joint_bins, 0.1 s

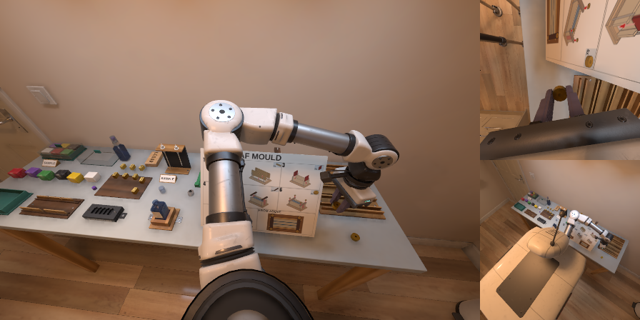R joints -19 109 92 116 74 80 -21, 580 -277 1009, 0 0 -100, 96 28 0, 24. Torso joints 689. Base. Camera 252 8 1486, 73 7 -68, 10 -100 0

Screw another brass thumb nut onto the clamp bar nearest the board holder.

124 129 117 123 122 138 98 1 127 128 128 128
